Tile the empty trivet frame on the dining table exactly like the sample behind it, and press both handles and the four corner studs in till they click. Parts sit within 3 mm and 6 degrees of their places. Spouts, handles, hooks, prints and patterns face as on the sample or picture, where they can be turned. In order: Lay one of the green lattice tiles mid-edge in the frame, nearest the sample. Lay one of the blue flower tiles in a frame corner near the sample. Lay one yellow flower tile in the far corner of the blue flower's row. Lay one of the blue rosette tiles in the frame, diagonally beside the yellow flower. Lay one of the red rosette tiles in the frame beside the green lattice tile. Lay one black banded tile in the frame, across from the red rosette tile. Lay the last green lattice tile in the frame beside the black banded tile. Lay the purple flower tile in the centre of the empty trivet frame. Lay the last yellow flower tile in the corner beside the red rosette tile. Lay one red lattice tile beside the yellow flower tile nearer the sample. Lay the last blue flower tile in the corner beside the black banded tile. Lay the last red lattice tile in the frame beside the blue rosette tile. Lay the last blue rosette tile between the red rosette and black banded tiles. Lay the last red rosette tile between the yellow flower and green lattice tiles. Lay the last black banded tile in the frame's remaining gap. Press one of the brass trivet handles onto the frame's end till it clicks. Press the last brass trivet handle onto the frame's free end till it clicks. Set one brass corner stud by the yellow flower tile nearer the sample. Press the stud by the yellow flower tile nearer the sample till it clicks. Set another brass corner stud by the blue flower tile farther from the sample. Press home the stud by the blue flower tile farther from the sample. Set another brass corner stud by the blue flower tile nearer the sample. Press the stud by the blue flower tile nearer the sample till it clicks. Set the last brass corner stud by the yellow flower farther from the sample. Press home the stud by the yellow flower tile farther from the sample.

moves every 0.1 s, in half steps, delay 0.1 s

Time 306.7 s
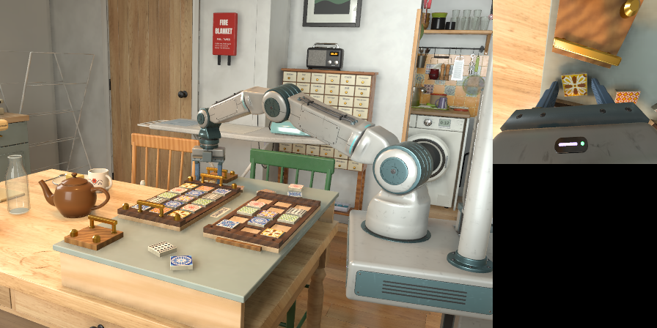C513 R467607627499600500600501495064e525527565

hold
hold
hold
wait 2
R502486499
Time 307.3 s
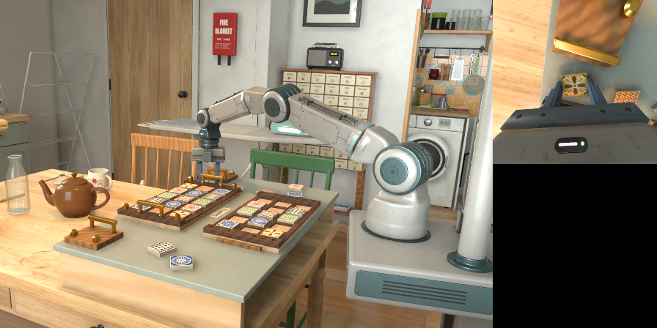C513 R467607627499600500600501495047e525527565

R503472498
R513454488500504500500
R527444472500510500500
R543434453500514500500
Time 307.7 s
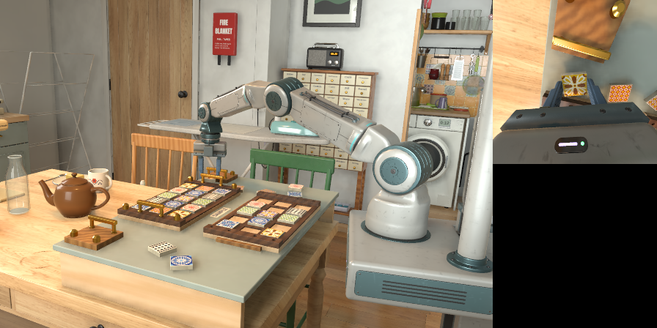C513 R470599625499600500600501492047e527518561

R555436439500514500500
R567458430499514498500
R576484421499514498500
R578504417499514498500
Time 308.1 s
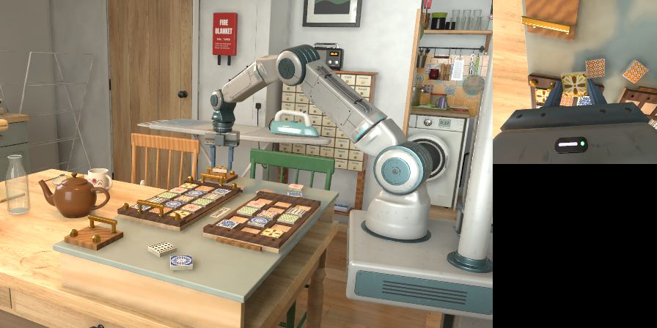C513 R483590611499600501598501481047e535496549

R579510416499514498500
R578518417499514498500
R576522418499514498500
R576526418499514498500
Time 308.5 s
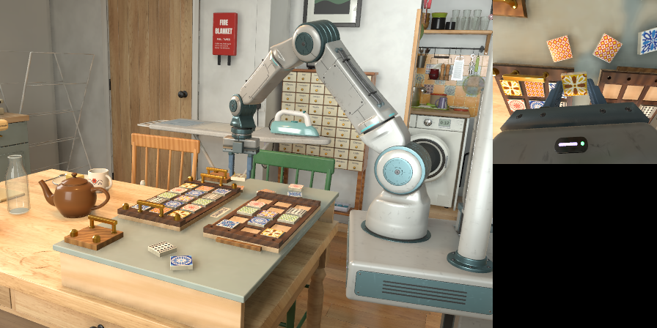C513 R499593593499600501596501471047e544483537

R576524421500514500500
R564520432500514500500
R548516447499512498500
R531514467499508498500
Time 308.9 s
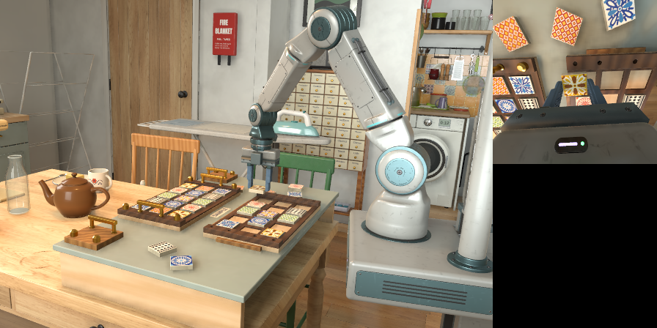C513 R513598579499600501593501462047e550476530

R517510482500506500500
R508506494
R502502499
hold
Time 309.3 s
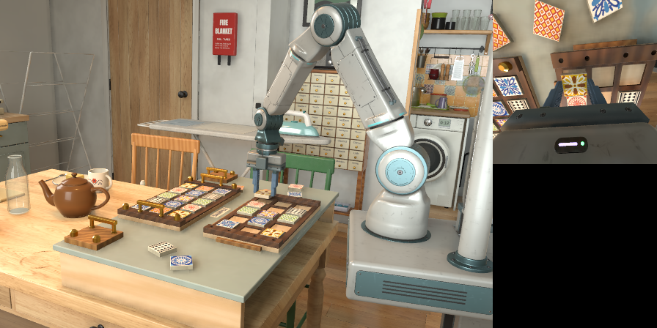C513 R515599577499600501592501460047e551475529

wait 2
R500510500499500498500
R500520500497500500507
R500524500
R500518500
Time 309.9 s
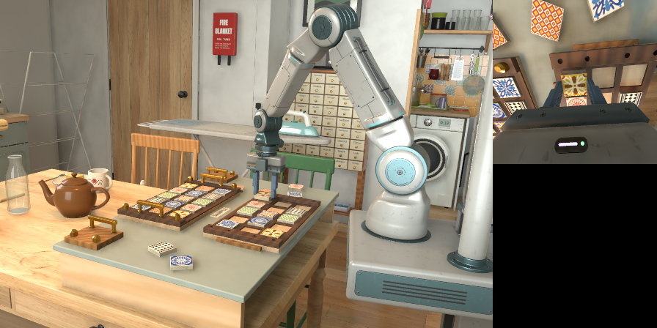C513 R515602577500600499592500460047e549477531

R499510498
R500504500500500500510
R500502500500500500504
hold
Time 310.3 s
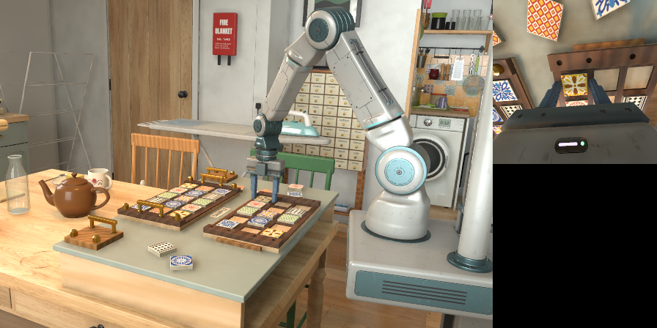C513 R515604577500600499592500460055e548478532

hold
hold
hold
R500486500
R501474504500502500500
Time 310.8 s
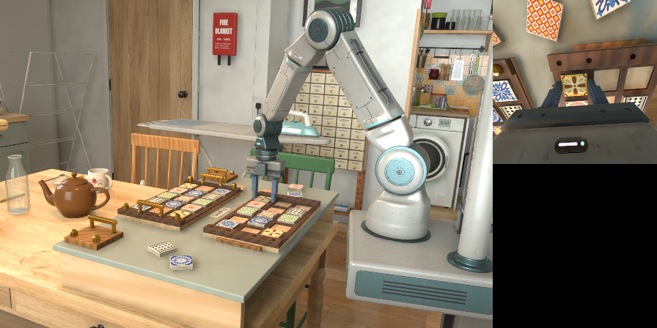C513 R515604577500600499592500460051e549477532

R503474520500510500500
R504484542500518500500
R506492565500522500500
R509496576502526499513
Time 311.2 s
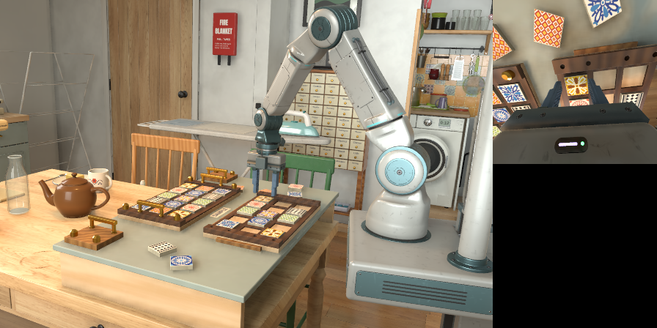C513 R515600583500600499588500452051e549478533

R510500580502526499500
R509504578500526500500
R506508568500524500500
R507512552500522500500
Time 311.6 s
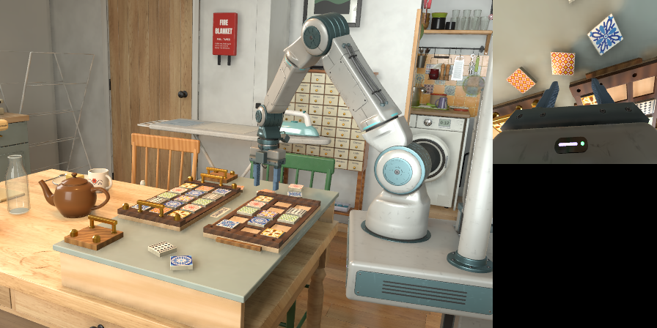C513 R517600599500600500577500436064e546483541

R504510532500516500500
R503508518501510502500
R500504507
hold
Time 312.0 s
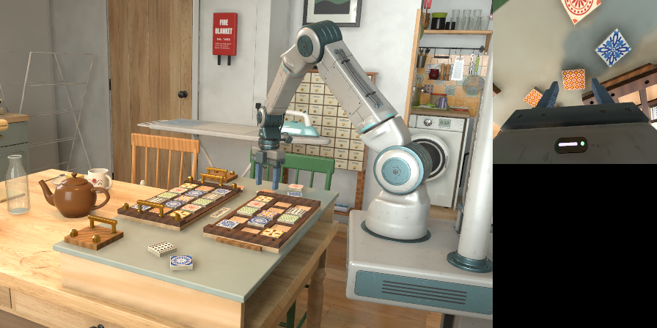C513 R518602605500600500570500428064e544485544

hold
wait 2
R500512500
R498526501502500499500
R500528500
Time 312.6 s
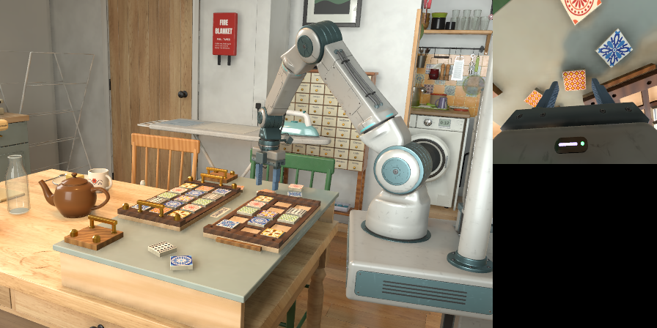C513 R518603605499600500570500429064e543487545

R499520498
R500510500
R500504500
hold
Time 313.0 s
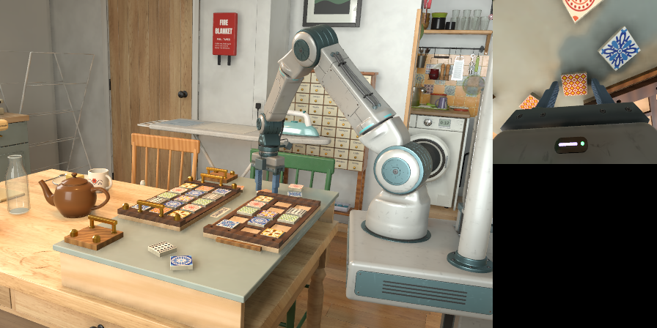C513 R518607605500600501570500429064e542488546

R500498500500500500474
hold
R500500500
hold
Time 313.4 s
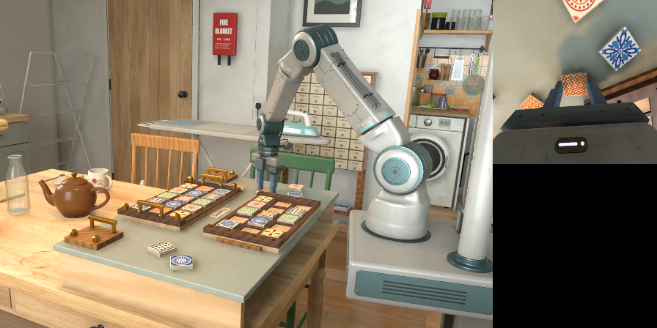C513 R518607605500600501570500429047e542488546

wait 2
R500486500
R500472497500498500500
R506458481500490500500
R513454460500482500500
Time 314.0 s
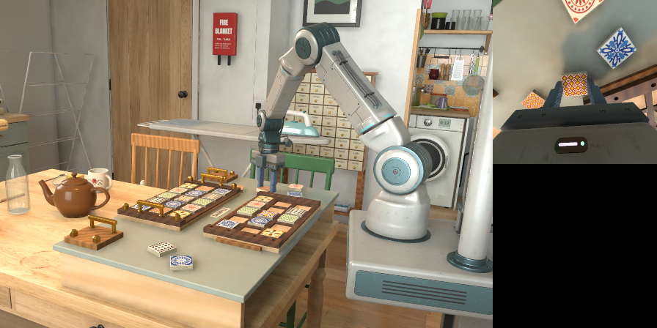C513 R518602604500600501572500431047e544485543

R523468430500476500500
R531488407499474498500
R534500395499474498500
R532500396500474500500
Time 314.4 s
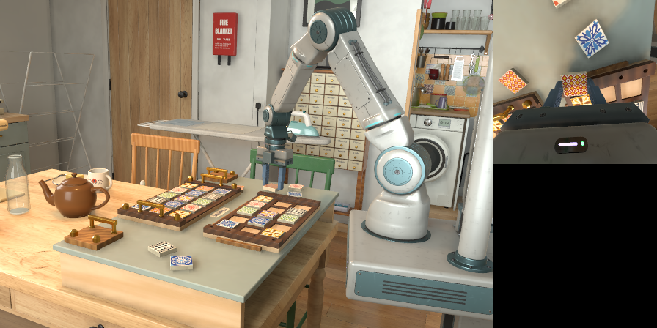C513 R524598586500600501583500445047e553476533

R529500411500476500500
R521500432497478500500
R513504458497484500500
R506508478500492500500
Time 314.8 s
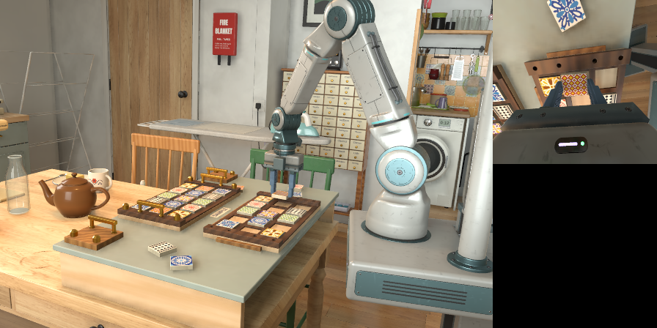C513 R529599572500600500591500458047e559471526

R503506490500496500500
hold
hold
hold
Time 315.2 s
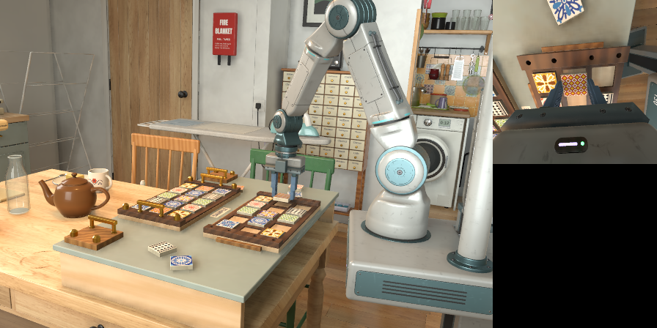C513 R529599570500600500592500460047e559471526

hold
R500512500
R501522502502502499507
R500524500
R500518500
